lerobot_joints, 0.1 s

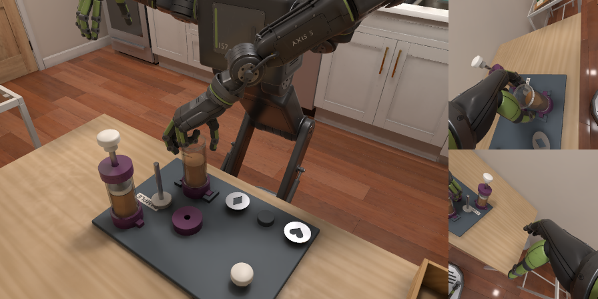R joints 122 60 -74 129 -85 100 -111, 355 -209 323, -1 0 -100, 100 0 -1, 96, tips 15 -12 123, 21 106 124, 4 106 125, -13 107 122, -28 104 102. L joints -43 145 36 116 120 -20 -1, 448 104 146, 0 -1 -100, -59 81 -1, 66, tips 15 -6 124, 24 -87 125, 6 -87 126, -10 -40 66, -21 -39 60. Torso joints 409. Base. Camera 935 500 615, -66 -43 -61, -55 84 0
{"right_j1.pos": 121.7, "right_j2.pos": 60.1, "right_j3.pos": -74.2, "right_j4.pos": 129.0, "right_j5.pos": -84.7, "right_j6.pos": 100.5, "right_j7.pos": -111.0, "right_grip.pos": 100, "right_thumb_x.pos": 15.0, "right_thumb_y.pos": -12.0, "right_thumb_z.pos": 123.1, "right_index_x.pos": 21.1, "right_index_y.pos": 105.6, "right_index_z.pos": 124.2, "right_middle_x.pos": 4.0, "right_middle_y.pos": 106.3, "right_middle_z.pos": 125.3, "right_ring_x.pos": -12.5, "right_ring_y.pos": 106.7, "right_ring_z.pos": 121.6, "right_little_x.pos": -28.1, "right_little_y.pos": 104.4, "right_little_z.pos": 102.2, "left_j1.pos": -43.2, "left_j2.pos": 144.8, "left_j3.pos": 35.9, "left_j4.pos": 115.6, "left_j5.pos": 119.6, "left_j6.pos": -20.1, "left_j7.pos": -1.2, "left_grip.pos": 69, "left_thumb_x.pos": 15.1, "left_thumb_y.pos": -6.4, "left_thumb_z.pos": 124.5, "left_index_x.pos": 24.2, "left_index_y.pos": -87.4, "left_index_z.pos": 125.1, "left_middle_x.pos": 5.8, "left_middle_y.pos": -87.3, "left_middle_z.pos": 125.6, "left_ring_x.pos": -10.0, "left_ring_y.pos": -40.4, "left_ring_z.pos": 65.6, "left_little_x.pos": -21.4, "left_little_y.pos": -39.3, "left_little_z.pos": 59.5, "t1.pos": 408.6, "forward.pos": 0.0, "left.pos": 0.0, "turn_left.pos": 0.0}

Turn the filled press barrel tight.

{"right_j1.pos": 121.7, "right_j2.pos": 60.0, "right_j3.pos": -74.3, "right_j4.pos": 128.9, "right_j5.pos": -84.7, "right_j6.pos": 100.5, "right_j7.pos": -111.0, "right_grip.pos": 100, "right_thumb_x.pos": 14.9, "right_thumb_y.pos": -12.0, "right_thumb_z.pos": 123.1, "right_index_x.pos": 21.1, "right_index_y.pos": 105.6, "right_index_z.pos": 124.3, "right_middle_x.pos": 3.9, "right_middle_y.pos": 106.3, "right_middle_z.pos": 125.3, "right_ring_x.pos": -12.6, "right_ring_y.pos": 106.7, "right_ring_z.pos": 121.6, "right_little_x.pos": -28.2, "right_little_y.pos": 104.3, "right_little_z.pos": 102.2, "left_j1.pos": -40.5, "left_j2.pos": 147.4, "left_j3.pos": 33.8, "left_j4.pos": 119.0, "left_j5.pos": 99.2, "left_j6.pos": -18.7, "left_j7.pos": 29.1, "left_grip.pos": 69, "left_thumb_x.pos": 15.5, "left_thumb_y.pos": -6.4, "left_thumb_z.pos": 124.5, "left_index_x.pos": 24.2, "left_index_y.pos": -87.4, "left_index_z.pos": 125.2, "left_middle_x.pos": 5.8, "left_middle_y.pos": -87.1, "left_middle_z.pos": 125.6, "left_ring_x.pos": -10.0, "left_ring_y.pos": -40.4, "left_ring_z.pos": 65.7, "left_little_x.pos": -21.1, "left_little_y.pos": -38.9, "left_little_z.pos": 59.2, "t1.pos": 408.0, "forward.pos": -0.2, "left.pos": 0.1, "turn_left.pos": 0.0}
